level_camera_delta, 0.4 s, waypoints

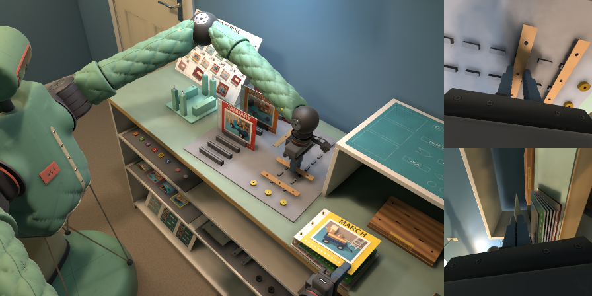R 332 875 504, 74 0 68, 10 99 -11, 1. L 264 907 908, 0 100 0, -67 0 -74, 19. Base. Camera 1758, 1 67 74, 100 -1 0

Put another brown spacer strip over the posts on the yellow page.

R499508501500500500521 L472465473500520500481 B500500500
